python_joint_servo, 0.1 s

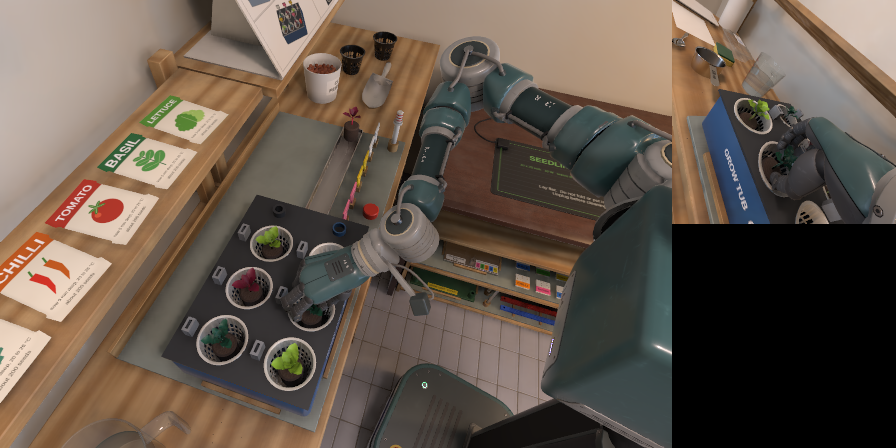R joints 85 32 -110 129 16 -52 74, 424 98 113, 25 17 -95, 59 75 29, 34, tips 15 22 124, 24 72 125, 6 72 125, -10 41 66, -22 39 59. Torso joints 688. Base. Camera 277 320 731, 26 -53 -81, -87 -50 5
arm.servo_j([1.482, 0.557, -1.914, 2.251, 0.287, -0.915, 1.288])
arm.gripper.move(0.034)
arm.move_thumb(0.015, 0.022, 0.124)
arm.move_index(0.024, 0.072, 0.125)
arm.move_middle(0.006, 0.072, 0.125)
arm.move_ring(-0.010, 0.041, 0.066)
arm.move_little(-0.022, 0.039, 0.059)
torso.move(0.688)
base.move(0.000, 0.000, 0.000)

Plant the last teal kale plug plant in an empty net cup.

arm.servo_j([1.490, 0.558, -1.910, 2.256, 0.298, -0.917, 1.285])
arm.gripper.move(0.035)
arm.move_little(-0.021, 0.039, 0.059)
